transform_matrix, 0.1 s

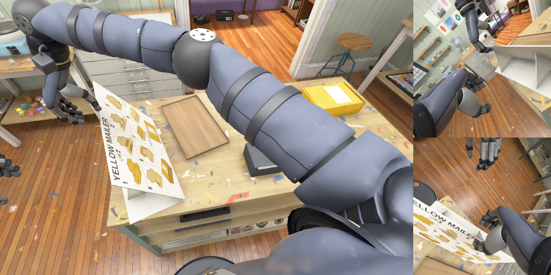R 591 80 301, -1 -41 -91, 2 91 -41, 41, tips 15 20 124, 21 77 125, 4 77 125, -13 77 122, -28 78 109. L 461 265 283, 19 -9 -98, -89 41 -21, 40, tips 15 -19 124, 21 -74 125, 4 -75 125, -12 -75 122, -27 -77 109. Base. Head -27 52. Camera 117 -33 670, 55 -28 -79, -45 -89 0
right matrix: -1.000 0.024 -0.009 0.591 0.026 0.913 -0.407 0.080 -0.002 -0.408 -0.913 0.301; gripper: 0.041; thumb: 0.015 0.020 0.124; index: 0.021 0.077 0.125; middle: 0.004 0.077 0.125; ring: -0.013 0.077 0.122; little: -0.028 0.078 0.109
left matrix: -0.422 -0.887 0.188 0.461 -0.906 0.413 -0.088 0.265 0.000 -0.208 -0.978 0.283; gripper: 0.040; thumb: 0.015 -0.019 0.124; index: 0.021 -0.074 0.125; middle: 0.004 -0.075 0.125; ring: -0.012 -0.075 0.122; little: -0.027 -0.077 0.109
base: 0.000 0.000 0.000
head: -0.470 0.908

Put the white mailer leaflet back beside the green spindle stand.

right matrix: -1.000 0.024 -0.010 0.591 0.026 0.913 -0.407 0.071 -0.001 -0.407 -0.913 0.285; gripper: 0.029; thumb: 0.015 0.027 0.123; index: 0.021 0.072 0.125; middle: 0.004 0.075 0.125; ring: -0.013 0.073 0.122; little: -0.028 0.075 0.109
left matrix: -0.422 -0.887 0.188 0.461 -0.906 0.413 -0.087 0.264 0.000 -0.207 -0.978 0.283; gripper: 0.041
